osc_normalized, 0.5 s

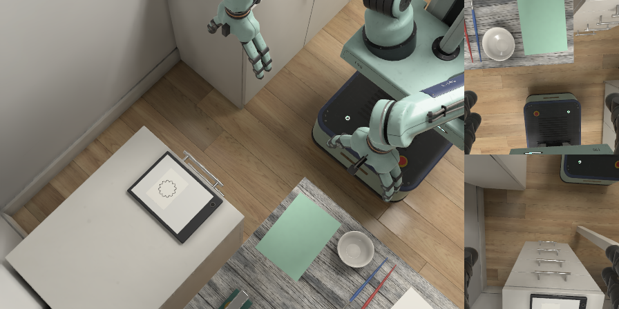R 562 -377 288, 0 0 -100, 0 100 0, 152, tips 0 -92 177, 15 90 178, -15 90 178. L 601 64 294, 0 0 -100, 0 -100 0, 152, tips 0 92 177, 15 -91 178, -15 -91 178. Camera 1092 110 1534, -23 -23 -95, -68 73 -1

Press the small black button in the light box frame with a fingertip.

[0.178, 0.173, -0.007, 0.047, -0.067, 0.049, -1.00, 0.000, 0.000, 0.000, 0.000, 0.000, 0.000, 0.000, 0.000, 0.000, 0.000, 0.000, 0.000, 0.000, 0.000, 0.000, -1.00, 0.000, 0.000, 0.000, 0.000, 0.000, 0.000, 0.000, 0.000, 0.000]
